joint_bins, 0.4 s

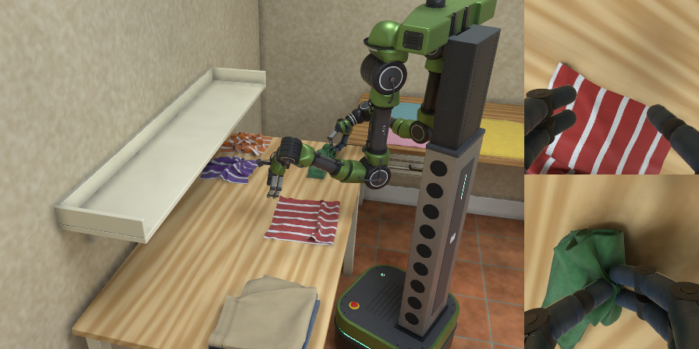R joints 15 -5 96 66 -75 97, 505 -171 43, 24 39 -89, -47 -76 -46, 0, tips 0 -7 142, 12 7 144, -12 9 145. L joints 54 -6 126 49 -103 99, 375 453 171, 24 12 -96, 74 -67 11, 60, tips 0 39 146, 12 -37 147, -12 -38 147. Torso joints 678. Base. Camera -659 1669 1182, 57 -64 -51, -76 -65 -2

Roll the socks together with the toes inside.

118 129 149 113 126 154 0 128 128 128 128 128 128 128 128 128 128 128 128 128 128 128 122 128 128 128 128 128 128 128 128 128 128 128 128 128
